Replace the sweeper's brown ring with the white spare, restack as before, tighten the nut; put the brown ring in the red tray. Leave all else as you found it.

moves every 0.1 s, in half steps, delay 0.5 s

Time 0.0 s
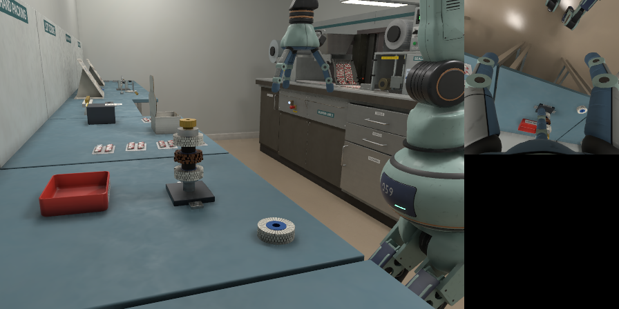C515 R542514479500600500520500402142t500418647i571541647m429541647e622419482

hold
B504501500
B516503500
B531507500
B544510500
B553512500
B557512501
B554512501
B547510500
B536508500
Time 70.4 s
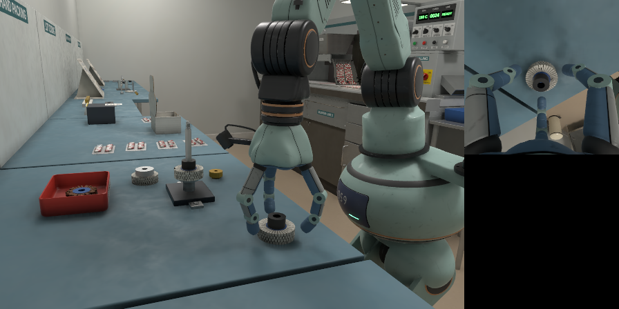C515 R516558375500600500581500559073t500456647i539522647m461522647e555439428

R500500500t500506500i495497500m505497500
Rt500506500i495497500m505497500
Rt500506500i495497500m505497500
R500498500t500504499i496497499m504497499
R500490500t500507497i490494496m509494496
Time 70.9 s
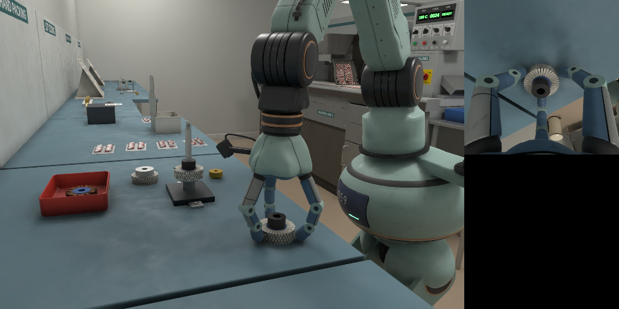C515 R516561375500600500581500559058t500464647i533519647m468519647e554440427

R500476500500502500500t500511495i485491494m515491494
R500456500t500512495
R497438501500502500500
R496420505500504500500
R492410508500506500500t500511497
R485404515500508500500
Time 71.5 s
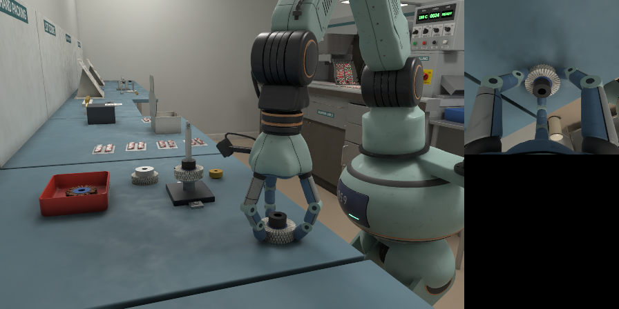C515 R516560375500600500581500559050t500469647i529517647m471517647e554440427

R476406525501510498500
R465410537501514498500
R453424548501516498500
R443442561500520500500
R436462568502524501500
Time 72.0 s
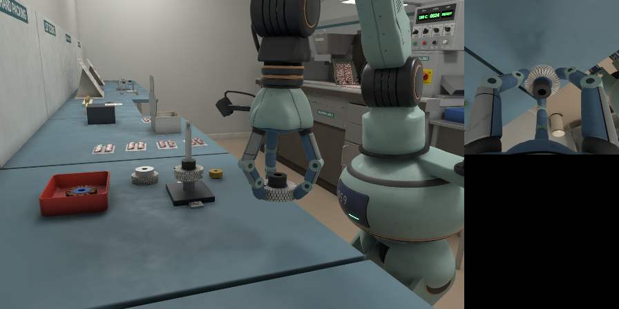C515 R516542376499600500583501556048t500469646i529516647m472517646e559433435

R432480573502526501500
R430494577502526501500
R434500574502524501500
R439502567500522500500
R444504559500520500500
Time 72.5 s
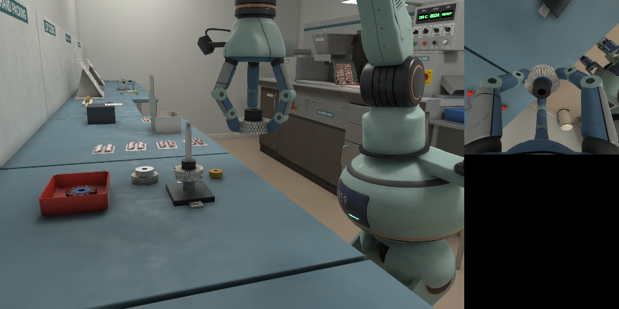C515 R505520388500600499590500544048t500469646i529516647m472517646e563428445

R453506549502518501500
R463508541502514501500i485493495
R474512530502510501500
R483516519502508501500
R492514508
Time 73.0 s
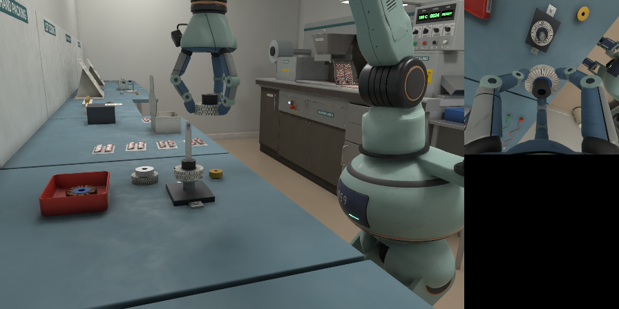C515 R488518407500600499597500522048t500469646i529516647m472517646e558429450

R497508501499502502500
R500502500
hold
hold
R500508500
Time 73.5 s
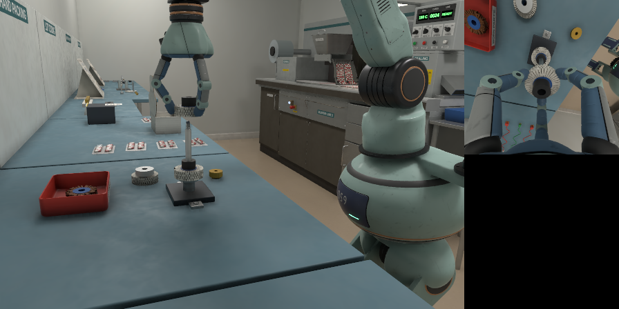C515 R479521417501600500599499510048t500469646i529517647m472517646e553431451

R499518502
R499524502
R500524500
R500522500
R500524500
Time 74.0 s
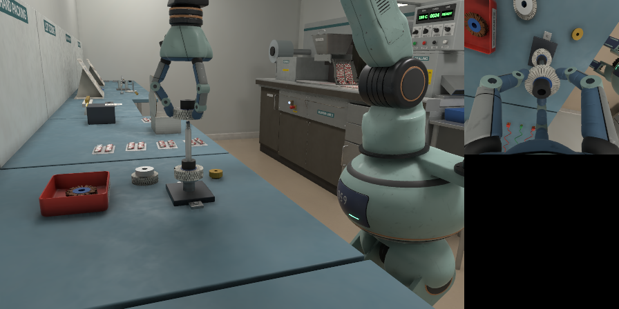C515 R478521417500600500600500509048t500469646i529517647m472517646e553431451

R500532500
R502542501
R502546501
R502544501
R502538501
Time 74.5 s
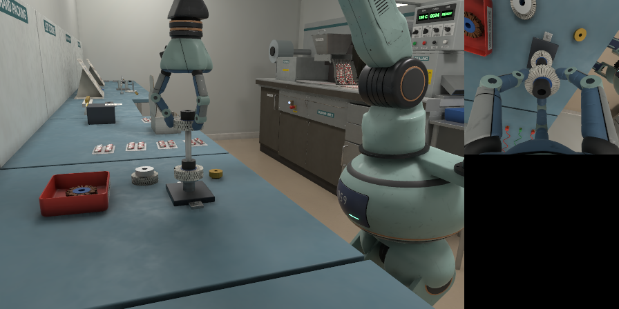C515 R478527418500600500600500509048t500469646i529517647m472517646e551432451

R502530501
R502520501
R502512501
R502506501
hold
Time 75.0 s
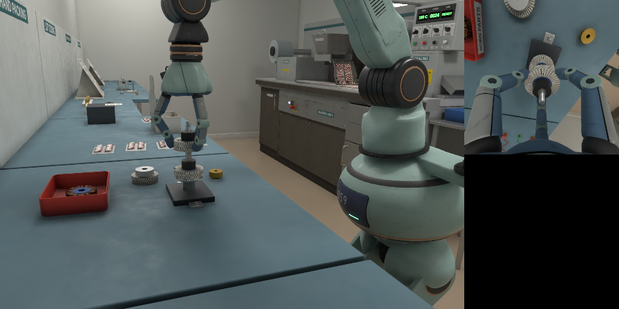C515 R478538418500600500600500509048t500469647i528517646m471516646e548435449

hold
R500500500
hold
hold
hold
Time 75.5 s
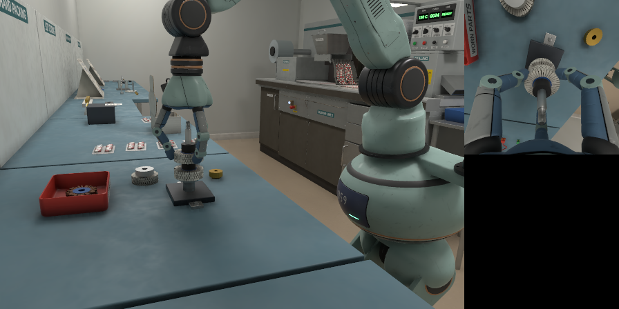C515 R478543418500600500600500509048t500469647i528517646m471516646e546436448

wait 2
Ri487492495
hold
Rt500508498i491494497m510495497
R500502500500502500500t500502499i497499499m503498499
R502502501t500499500i501501500m499500500
R502500501t500497500i502502500m497501500
R500496500t500494500i504503500m495503500
R500486500t500481500i515509500m484510500
R500472500t500482499i514508500m486509500
R500454500500502500500t500488500m490506500
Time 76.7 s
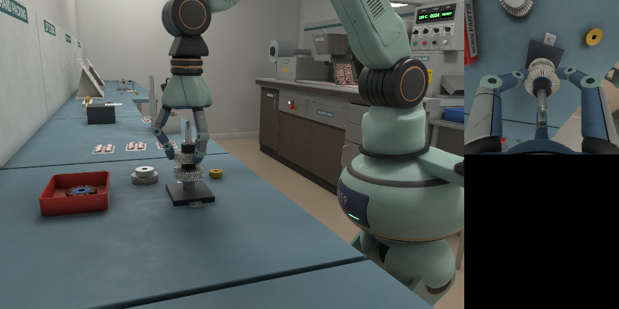C515 R478543418500600500600500509049t500469647i529516646m471517646e546436448

R500438500i504502500
R500422500
R489414506501502498500
R462438527501508498500
R433470550500516500500
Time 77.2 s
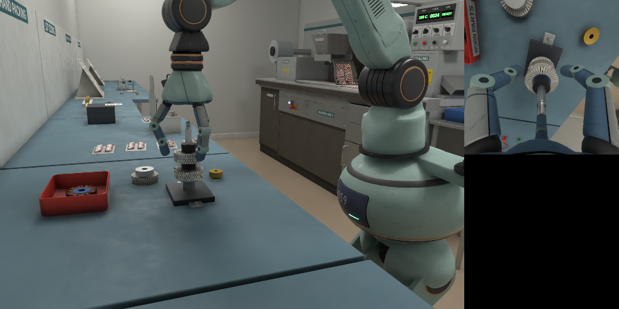C515 R478540418500600500600500508078t500452647i540523647m459523647e547435449

R418494559500518500500
R418512560500518500500
R427540554500514500500
R442566545502512501500
R461580529502508501500
